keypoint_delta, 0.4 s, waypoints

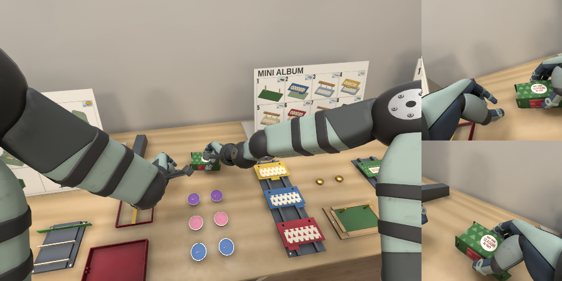R -15 501 385, -50 87 -1, -3 0 100, 54, tips 13 6 104, 18 73 105, 3 73 105, -11 72 102. L -109 462 327, 36 86 36, 51 14 -85, 6, tips 13 -26 105, 13 -52 105, 6 -37 62, -8 -34 55. Base. Head 0 46. Camera 525, 0 72 69, 100 0 0

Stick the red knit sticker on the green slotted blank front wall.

R494498500505504495506504505t500497500i500502500m500502500r500503500 L500500500498499504502501496t500500500i500499501m500500500r500500500 B500500500
